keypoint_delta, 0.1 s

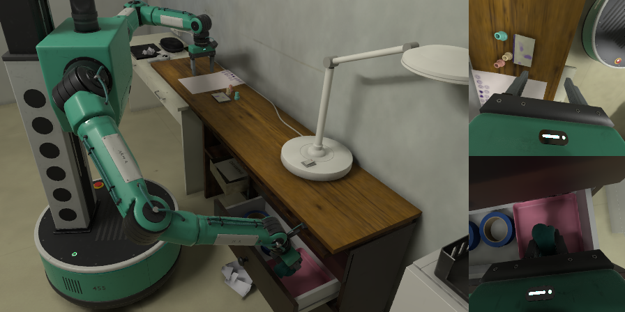R 210 978 870, 43 87 24, 48 1 -88, 28. L -131 640 1682, 1 100 0, -88 1 -48, 77. Camera 1080, 1 55 84, 100 -2 0

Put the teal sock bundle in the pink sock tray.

R507530506493506490488506497 L500500500500500500500500500
